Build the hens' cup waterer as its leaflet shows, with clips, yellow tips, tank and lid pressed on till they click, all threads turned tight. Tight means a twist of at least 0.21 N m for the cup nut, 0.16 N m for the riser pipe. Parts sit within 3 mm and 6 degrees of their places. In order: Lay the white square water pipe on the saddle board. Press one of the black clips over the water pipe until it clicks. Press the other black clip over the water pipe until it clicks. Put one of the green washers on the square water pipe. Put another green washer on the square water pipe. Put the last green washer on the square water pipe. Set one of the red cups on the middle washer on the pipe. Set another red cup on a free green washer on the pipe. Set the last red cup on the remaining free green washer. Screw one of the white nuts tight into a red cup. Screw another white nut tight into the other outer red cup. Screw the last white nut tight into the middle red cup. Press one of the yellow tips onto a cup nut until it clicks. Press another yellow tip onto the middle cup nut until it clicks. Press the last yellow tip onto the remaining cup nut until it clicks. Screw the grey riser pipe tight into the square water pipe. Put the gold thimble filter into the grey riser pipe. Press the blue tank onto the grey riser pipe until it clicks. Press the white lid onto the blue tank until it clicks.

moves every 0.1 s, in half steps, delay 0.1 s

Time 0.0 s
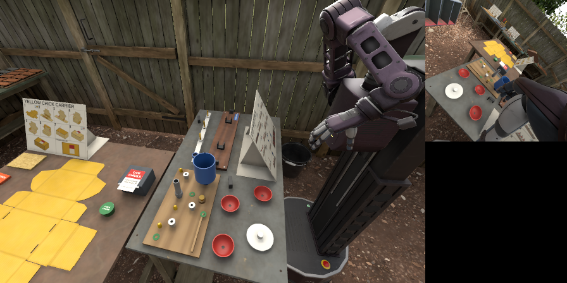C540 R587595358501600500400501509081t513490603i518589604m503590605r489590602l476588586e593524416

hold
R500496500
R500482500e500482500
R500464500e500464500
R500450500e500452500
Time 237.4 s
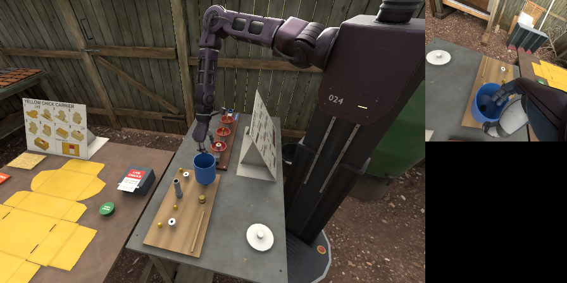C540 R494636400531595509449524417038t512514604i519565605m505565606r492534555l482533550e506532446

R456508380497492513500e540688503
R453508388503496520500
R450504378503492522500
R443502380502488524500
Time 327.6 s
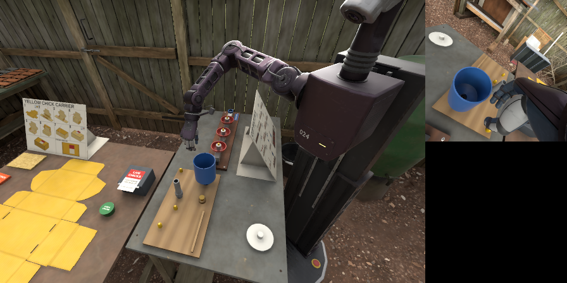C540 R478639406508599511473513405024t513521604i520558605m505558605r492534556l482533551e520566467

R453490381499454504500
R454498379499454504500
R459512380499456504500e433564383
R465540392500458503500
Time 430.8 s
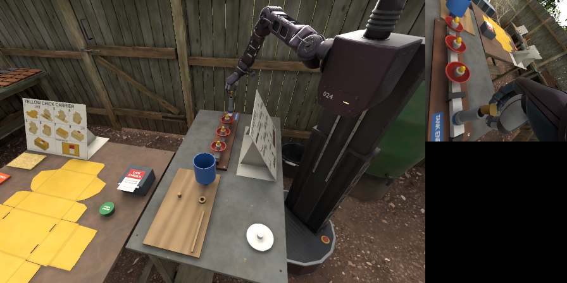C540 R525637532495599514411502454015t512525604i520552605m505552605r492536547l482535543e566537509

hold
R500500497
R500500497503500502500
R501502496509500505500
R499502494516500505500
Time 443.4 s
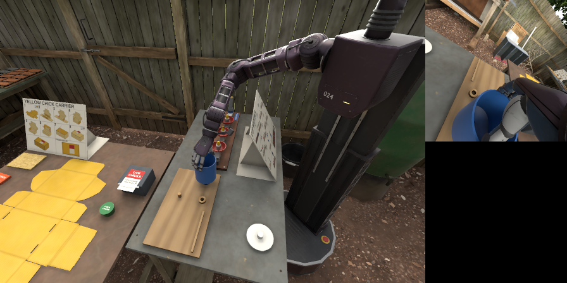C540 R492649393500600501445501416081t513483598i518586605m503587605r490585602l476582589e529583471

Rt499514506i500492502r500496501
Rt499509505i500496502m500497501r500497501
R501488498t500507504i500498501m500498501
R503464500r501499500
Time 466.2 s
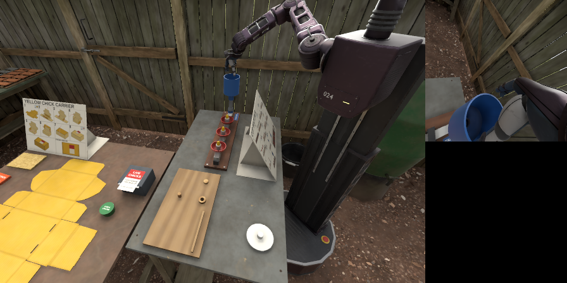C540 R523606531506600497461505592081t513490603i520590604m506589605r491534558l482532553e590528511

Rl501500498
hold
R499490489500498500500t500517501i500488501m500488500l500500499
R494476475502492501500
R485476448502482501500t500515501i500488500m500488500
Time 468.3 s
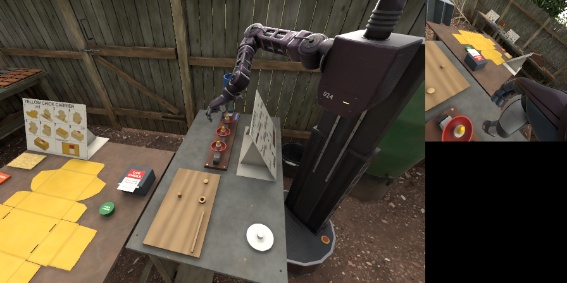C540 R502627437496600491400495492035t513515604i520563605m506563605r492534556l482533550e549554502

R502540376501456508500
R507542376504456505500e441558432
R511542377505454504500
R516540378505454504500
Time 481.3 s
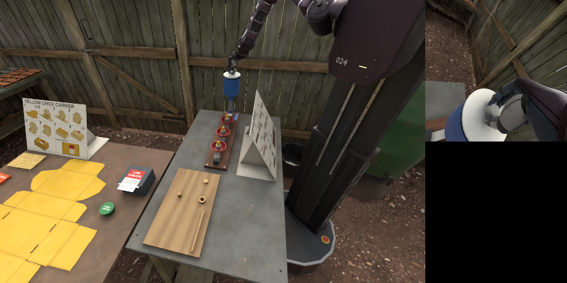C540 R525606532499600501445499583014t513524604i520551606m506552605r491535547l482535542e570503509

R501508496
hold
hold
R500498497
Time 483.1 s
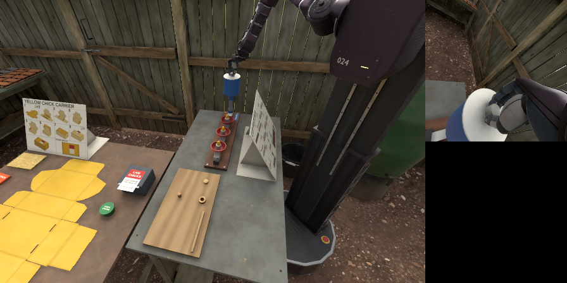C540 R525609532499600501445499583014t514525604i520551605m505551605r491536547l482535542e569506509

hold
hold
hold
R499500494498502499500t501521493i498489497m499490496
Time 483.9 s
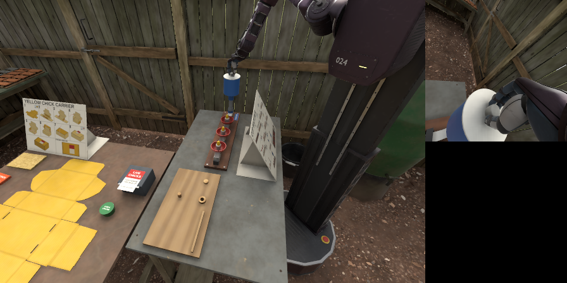C540 R525608532499600500446499584016t513524604i520552606m505552606r491536547l482535542e569505509

Rt500490500i500512499m500512499r500498502l500499501
R500498497t499493500i500510500m500510500r500498506l500498504
Ri500506500m500506500r500499505l500499503
Rr500500503l501499505
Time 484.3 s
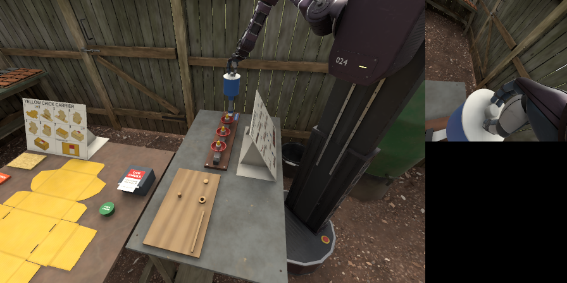C540 R525608532499600500445499584034t513516604i520562605m505562605r491534549l482534544e569504509

R500490497t500493500i500507500m500507500r500500502
R501472496r500499502l501500503
R501450496r500500502
R502430497r500500502l500500501
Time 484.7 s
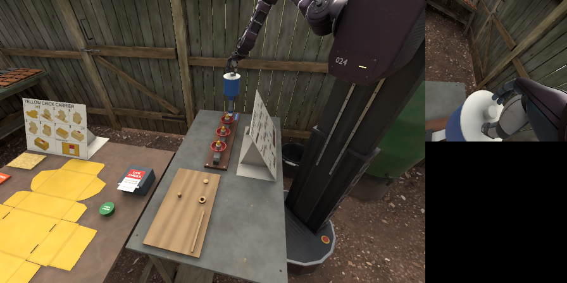C540 R525605532499600500445499584046t513510604i520569606m505569605r491534554l482533549e570502509

R511426483l500500501
R527440458
R539464439
R543484435
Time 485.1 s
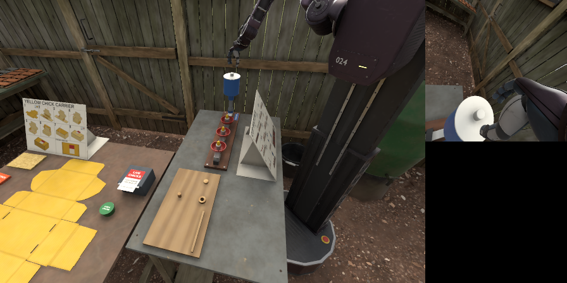C540 R527592528499600501445499584050t513508604i520571605m505571605r491534555l482533550e576491506

R540496442
R531500453
R519502469498500499500
R508500483
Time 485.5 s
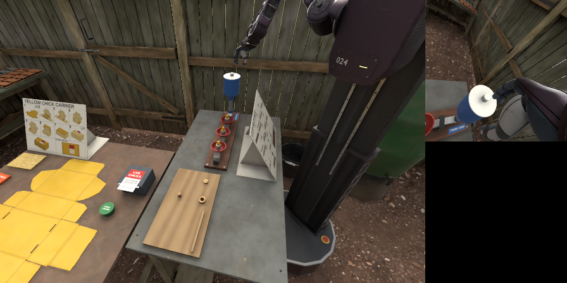C540 R535590517499600501445499584050t513508604i520571605m505571605r491534555l482533550e582488506

hold
hold
hold
hold
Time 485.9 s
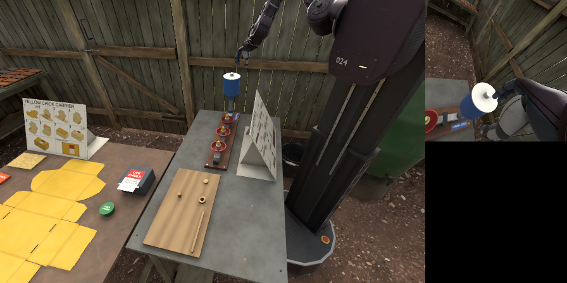C540 R537590515499600500445499584050t513508604i520571605m505571605r491534555l482533550e582488506

hold
hold
hold
hold
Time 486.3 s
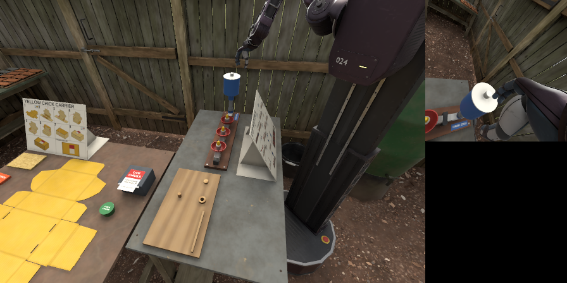C540 R537590515499600500445500584050t513508604i520571605m505571605r491534555l482533550e582488506

hold
hold
hold
hold
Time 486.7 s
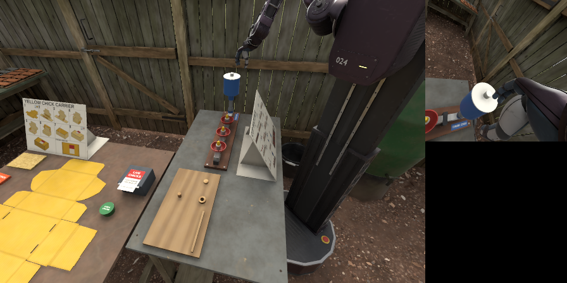C540 R537590515499600500445500584050t513508604i520571605m505571605r491534555l482533550e582488506

done
